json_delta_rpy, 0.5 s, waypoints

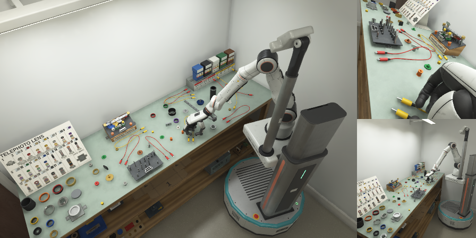R 254 517 847, -19 15 -97, 34 94 8, 7, tips 24 46 154, 25 88 157, 9 61 106, -14 57 94, -30 55 85. Base. Camera -757 816 2110, 68 -14 -72, -27 -96 -7

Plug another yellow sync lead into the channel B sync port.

{"arm": {"position": {"x": -18.5, "y": 0.0, "z": -23.6}, "rotation": {"roll": -4.0, "pitch": 1.5, "yaw": 0.3}, "grip": 0.06, "thumb": {"thumb_x": 0.1, "thumb_y": 0.1, "thumb_z": 0.0}, "index": {"index_x": 0.7, "index_y": 0.1, "index_z": -0.5}, "middle": {"middle_x": -0.1, "middle_y": 0.1, "middle_z": 0.3}, "ring": {"ring_x": 0.0, "ring_y": 0.1, "ring_z": 0.1}, "little": {"little_x": 0.6, "little_y": 1.0, "little_z": -0.8}}, "base": {"forward": -0.1, "left": 0.1, "turn_left": 0.0}}
